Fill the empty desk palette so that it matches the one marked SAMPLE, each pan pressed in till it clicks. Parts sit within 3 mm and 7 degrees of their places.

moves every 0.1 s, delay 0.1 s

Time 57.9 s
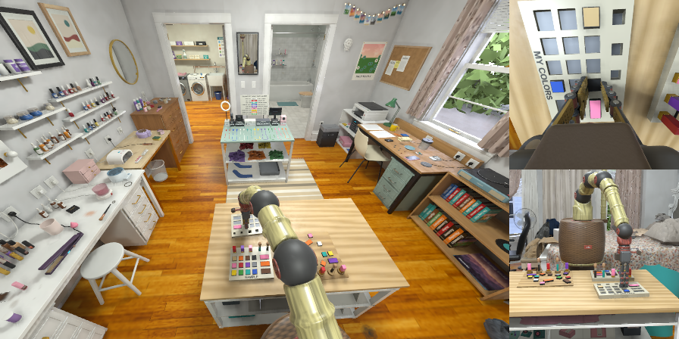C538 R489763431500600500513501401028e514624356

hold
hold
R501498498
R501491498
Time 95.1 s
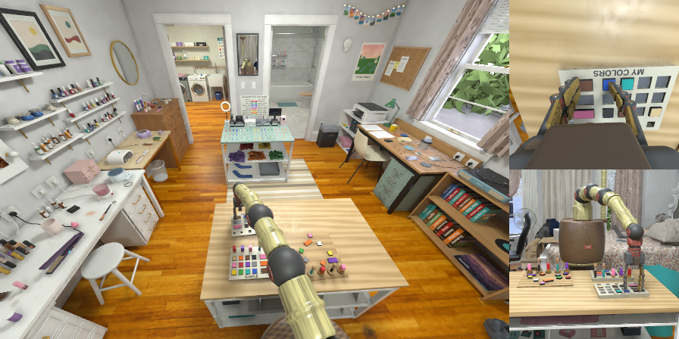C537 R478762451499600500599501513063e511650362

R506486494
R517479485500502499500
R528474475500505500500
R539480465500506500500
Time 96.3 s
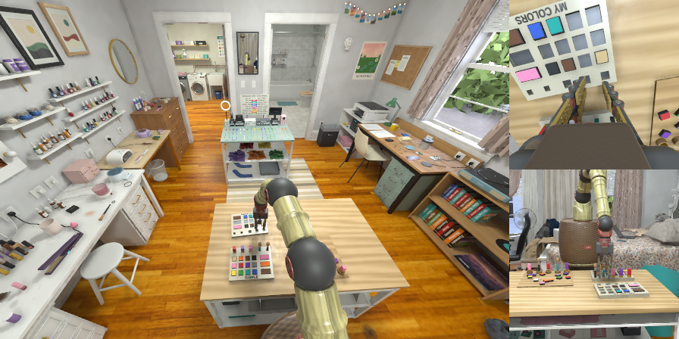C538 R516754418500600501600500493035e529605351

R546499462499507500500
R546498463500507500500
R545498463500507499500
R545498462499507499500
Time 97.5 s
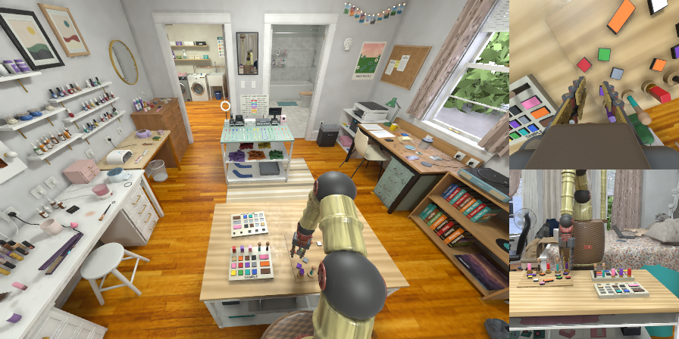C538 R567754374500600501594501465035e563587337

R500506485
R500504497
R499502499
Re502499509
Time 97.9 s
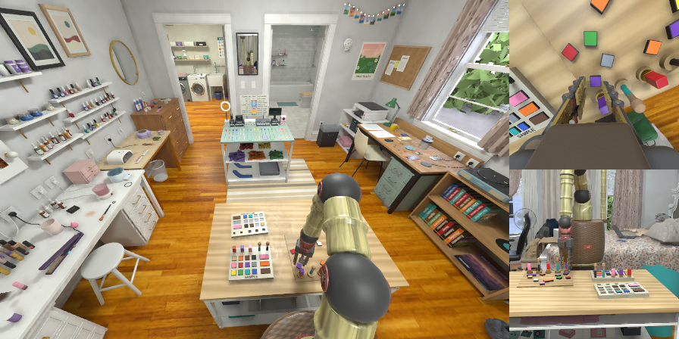C538 R570757365500600500592500460035e564588337

Re502499509
hold
hold
hold
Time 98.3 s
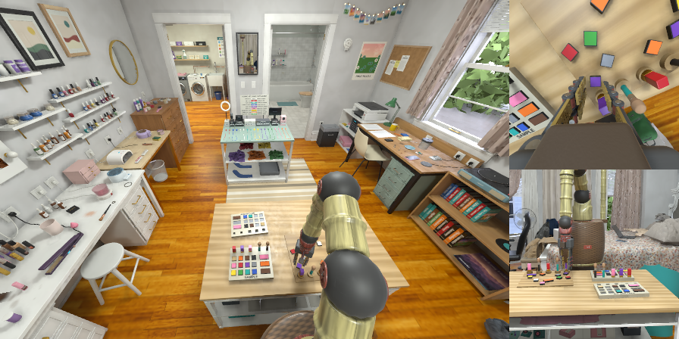C538 R570757365500600500592500460035e565588338

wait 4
R500506497500501500500
R501513495500502500500
R501512495
R500505499
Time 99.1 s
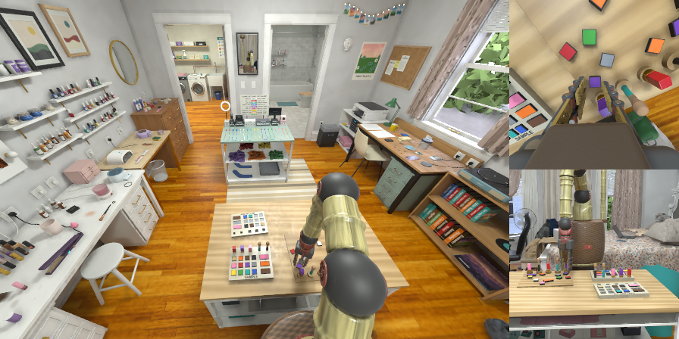C538 R570759365500600499591500459035e565590339

R500506499501500500500
R499510498
R499508498
hold
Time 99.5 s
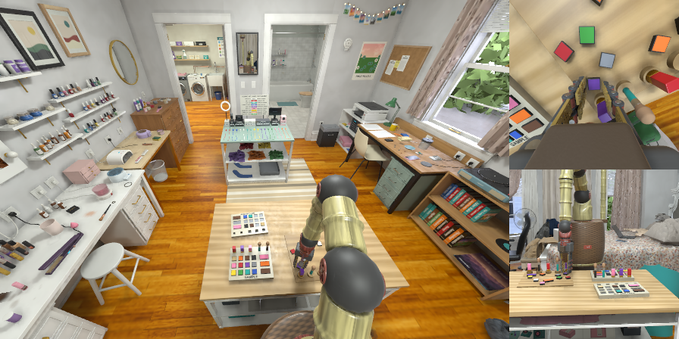C538 R570764364500600500591500458035e566594341

hold
hold
R500498499500500500483
hold
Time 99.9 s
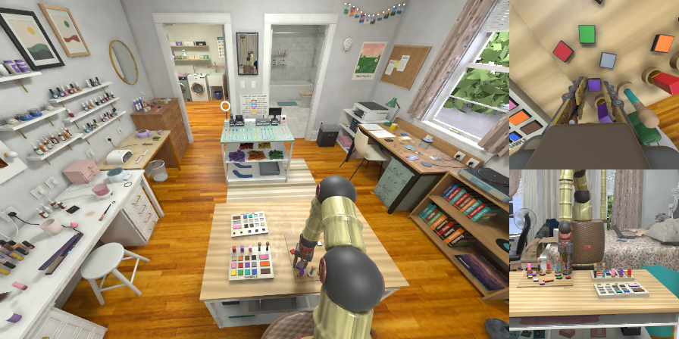C538 R570765364500600500591500458035e566594341

hold
hold
hold
hold
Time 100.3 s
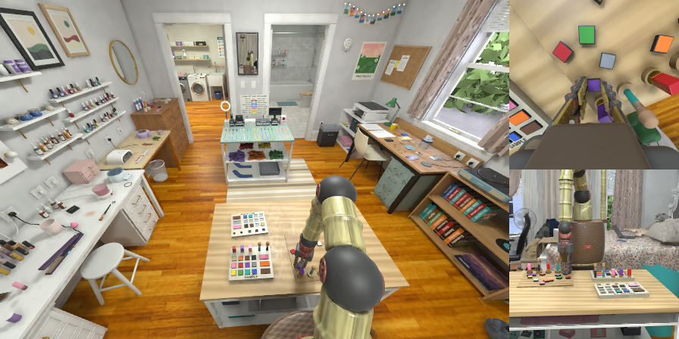C538 R570765364500600500591500458028e566594341

hold
hold
R499493499
R498483500
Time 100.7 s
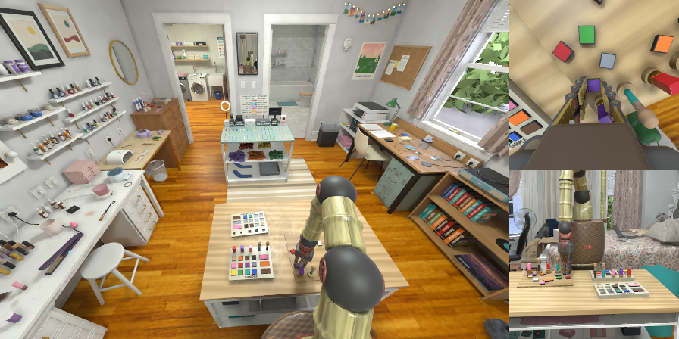C538 R570765364500600500591500458027e566594341

R491477508500498500500
R479479521500495500500
R469486533500493500500
R464492538500492500500
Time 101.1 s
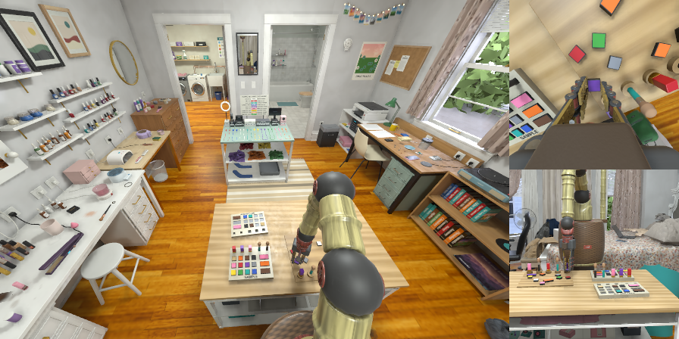C538 R565757370500600500593500462027e562589340

R463497539500492500500
R463498538500492501500
R463498538501492501500
R463498538501492501500
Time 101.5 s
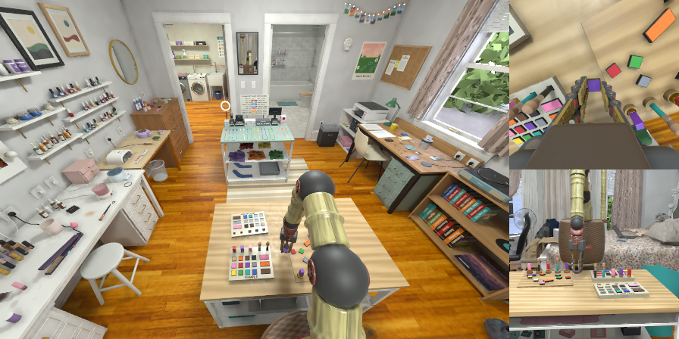C538 R550756385501600499596499473027e551591343

R463499538501492500500
R463499539501493501500
R463499539501493501500
R463498539501492501500
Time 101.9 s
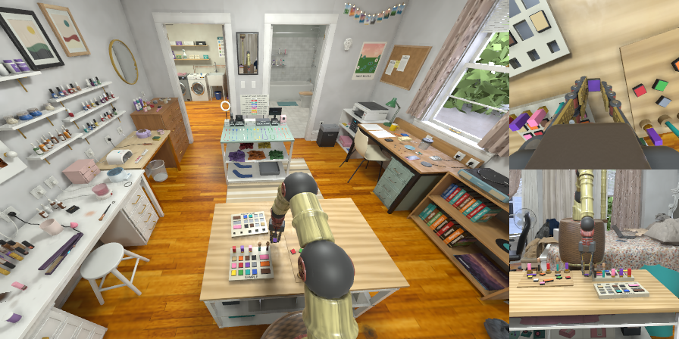C538 R537757399501600499598499482027e541596348

R463498539501492500500
R464498538501492500500
R464498538501492501500
R464498539501492501500
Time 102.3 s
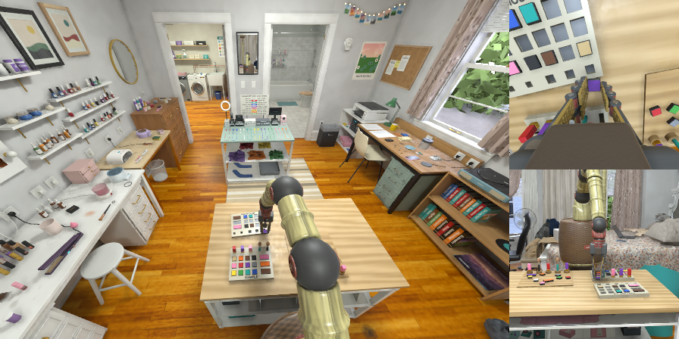C538 R520756417501600499600499495027e532604352

R464499539501492501500
R463500539501492500500
R466501536501492500500
R470503531501492501500
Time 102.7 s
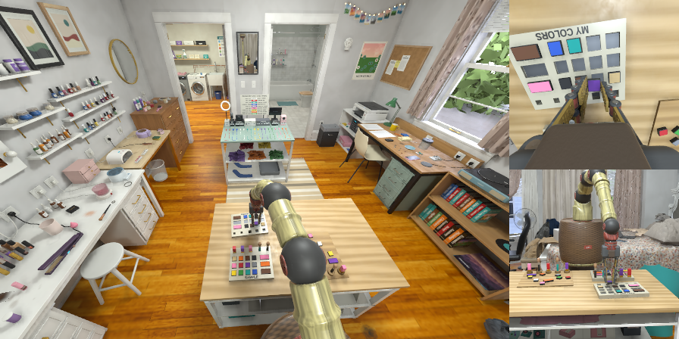C538 R507757431501600499600499505027e524616356

R480506522501494501500
R491507510
R499505502
R502501499
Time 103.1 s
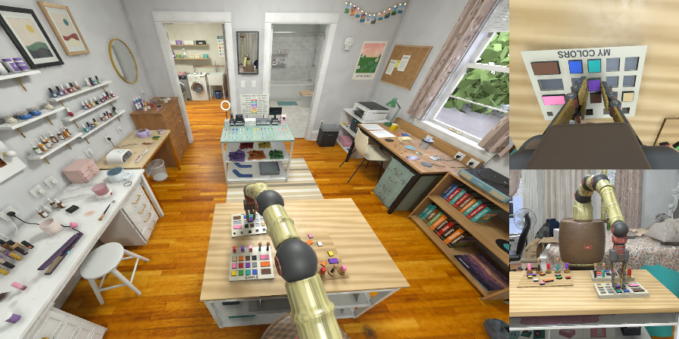C538 R498760440501600499599499513027e520628358

hold
hold
hold
hold
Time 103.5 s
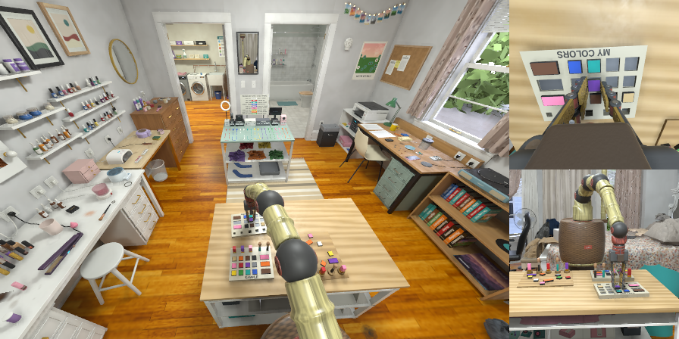C538 R498760441500600500599500513027e520628359

hold
R503498499
hold
hold
hold
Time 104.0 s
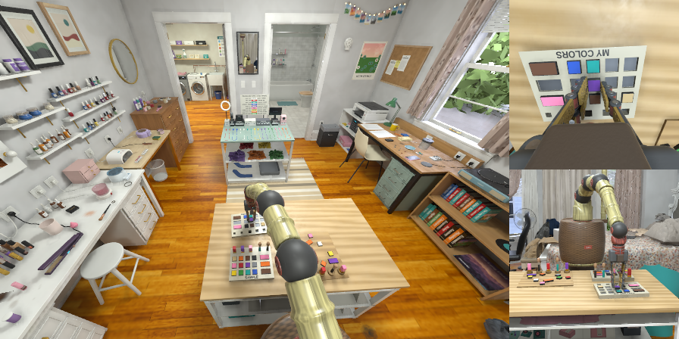C538 R498760441500600500599500513027e520628359

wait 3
R501499498
R501501498
R501504498500499500500
R501506499
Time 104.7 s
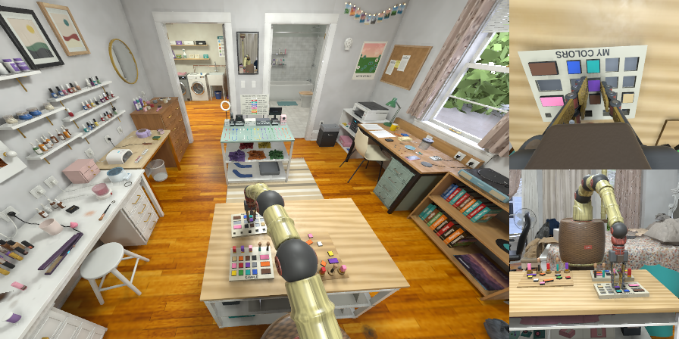C538 R498761441500600500599500513027e520628359

R501505499
R502503499
R502503499
hold
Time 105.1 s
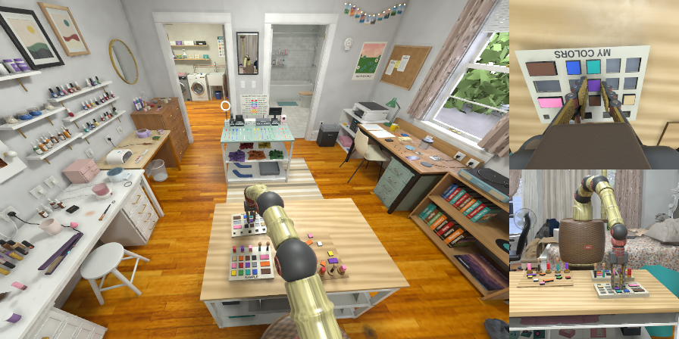C538 R498763441500600500599500514027e520630360

hold
R501503499500500500510
R501503499500500500507
hold
hold
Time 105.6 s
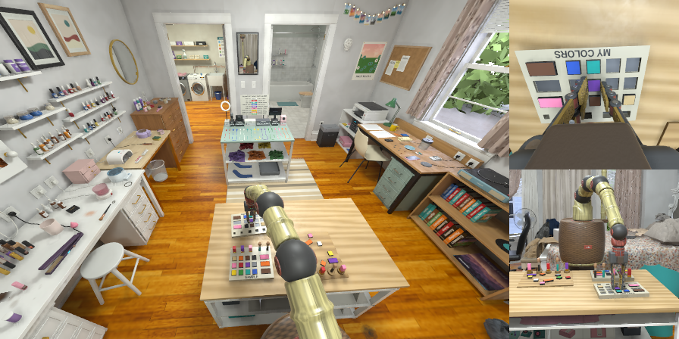C538 R498763442500600500599500514028e520631360

hold
hold
R502498499
R502491499
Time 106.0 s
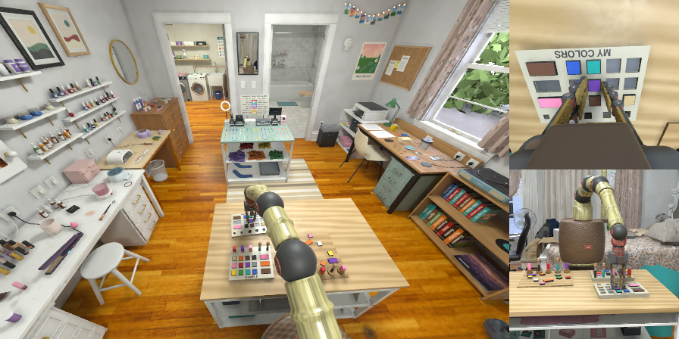C538 R498763442500600500599500514033e520631360

R496488498
R486490497
R484502495
R491514496
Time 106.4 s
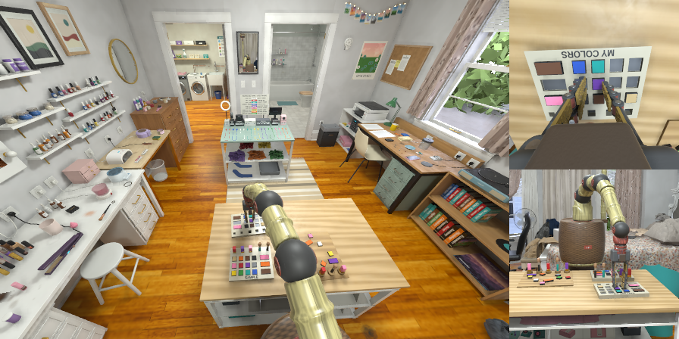C538 R495760440500600500599500514034e519628358

R498517498
hold
hold
R501499498
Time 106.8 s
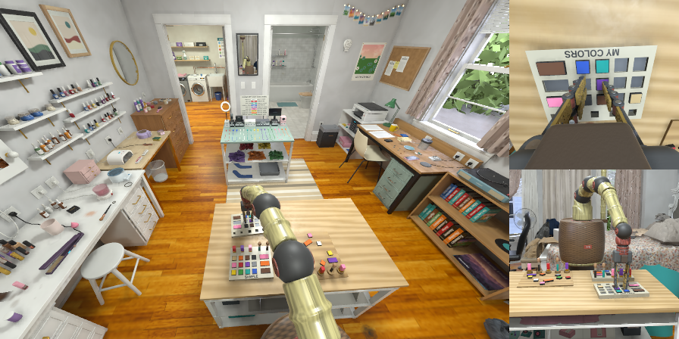C537 R492762443502600500599498514035e516632361

R505486496
R521478489
R539475481
R551482475
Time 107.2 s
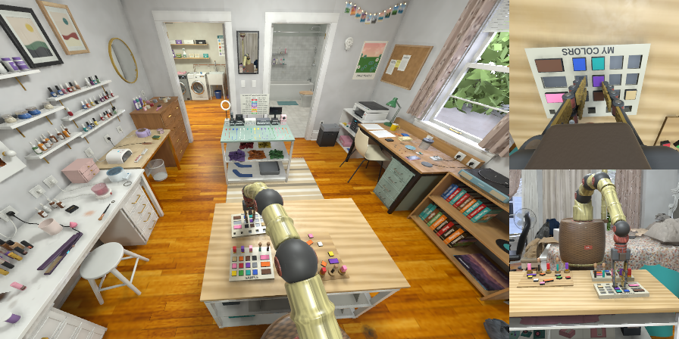C538 R499757437501600500599499514034e520625356

R553491475
R551497477
R550499479
R550500478
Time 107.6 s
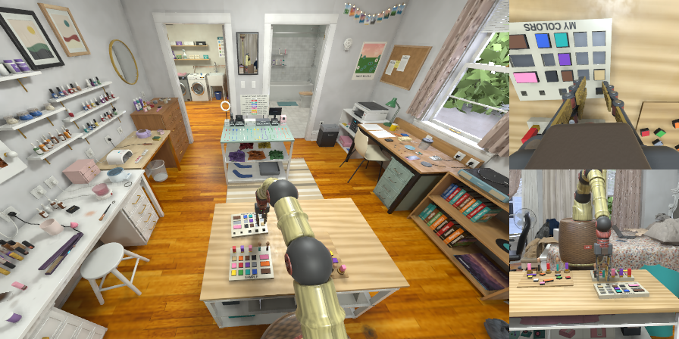C538 R518754429500600500599500514034e529612356

R550499477
R550497476
R550497476
R550498476
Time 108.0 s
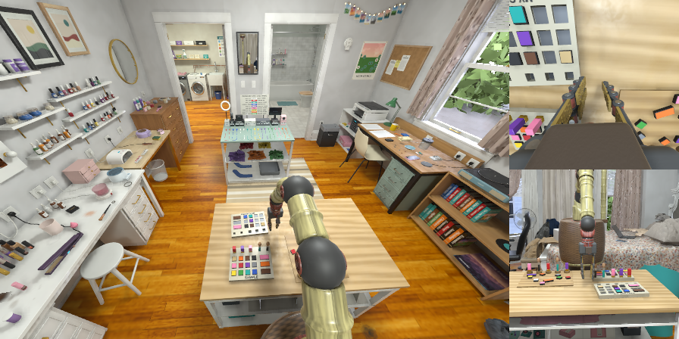C538 R536755421500600500599500514034e541605353

R550499477
R550498478500500500500
R550498477
R550498476
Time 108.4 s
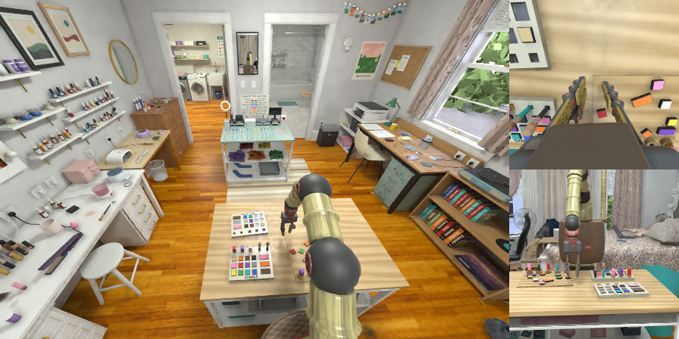C538 R557754412500600500599500514034e553600350

R549498476
R549499476
R549498478
R549498477
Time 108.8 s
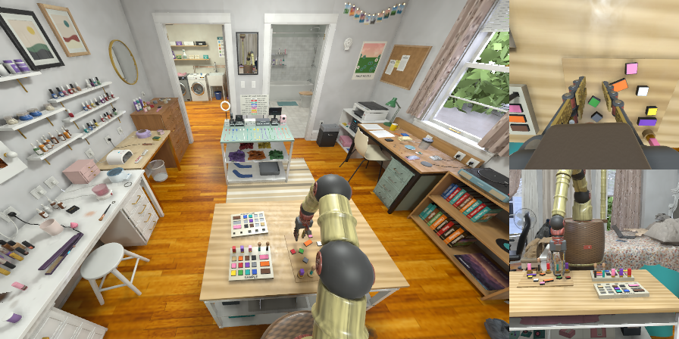C538 R579755402499600500599501514034e566598347

R549498477
R549498476
R549498477
R549499477
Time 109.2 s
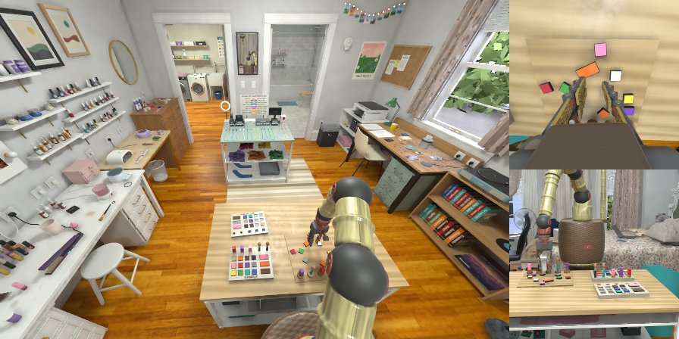C538 R600754393500600500599500514034e579597342

R548499477
R543500479
R535502483
R521504490
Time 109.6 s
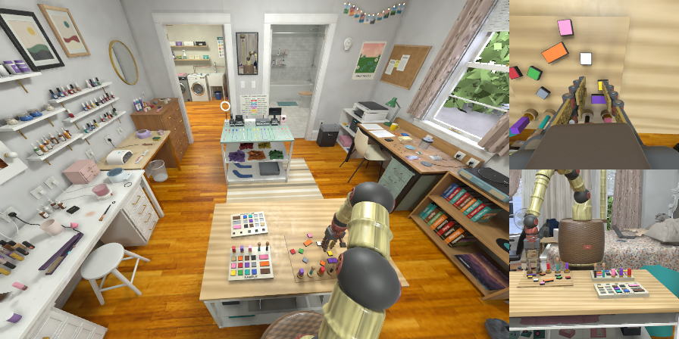C538 R618755385500600500599500514034e591597337

R508505495
R500503499
hold
hold
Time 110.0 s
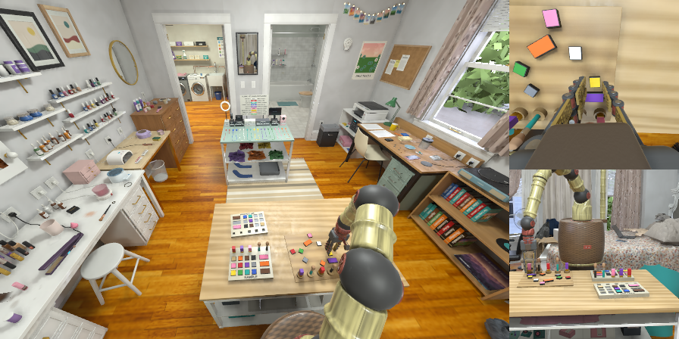C538 R622757384500600500599500514034e594599336

hold
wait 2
R498498499
hold
R498498499
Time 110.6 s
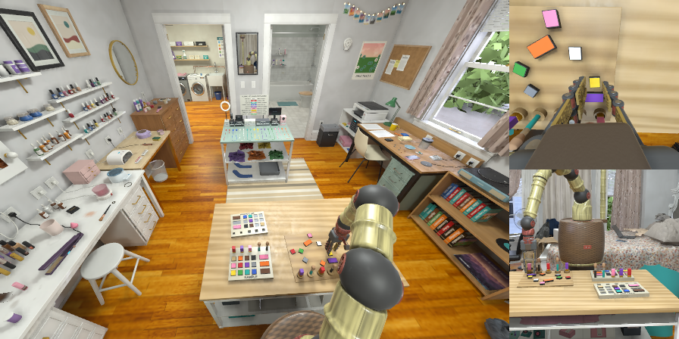C538 R622757384500600500599500514034e594599336

hold
hold
hold
R501506498
R502514498500499500500
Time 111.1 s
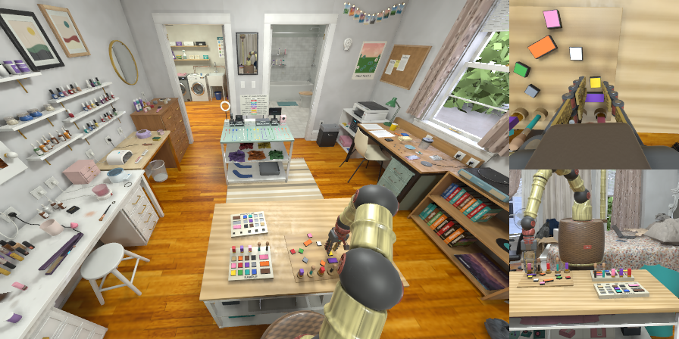C538 R622757384500600500599500514034e594599336

R501519498
R500515499
R500508499
hold
